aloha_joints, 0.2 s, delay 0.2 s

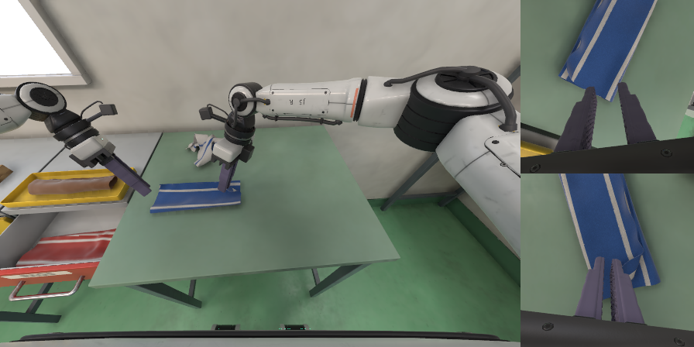R joints 96 3 -104 70 -64 67 -5, 466 106 909, -13 32 -94, 90 -36 -24, 9. L joints 97 65 -103 84 121 -85 -32, 445 327 922, -16 -43 -89, -71 -58 41, 29. Torso joints 347. Base. Head 0 48. Camera 148 0 1315, 67 0 -74, 0 -100 0
[1.686, 1.139, -1.795, 1.470, 2.111, -1.484, -0.562, 0.23, 1.681, 0.047, -1.809, 1.222, -1.112, 1.162, -0.094, 0.07, 0.347, 0.000, 0.000, 0.000, -0.001, 0.839]

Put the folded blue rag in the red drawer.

[1.673, 1.375, -1.776, 1.642, 2.153, -1.386, -0.437, 0.26, 1.804, -0.013, -1.932, 1.436, -1.313, 1.031, 0.204, 0.00, 0.347, 0.000, 0.000, 0.000, -0.001, 0.840]
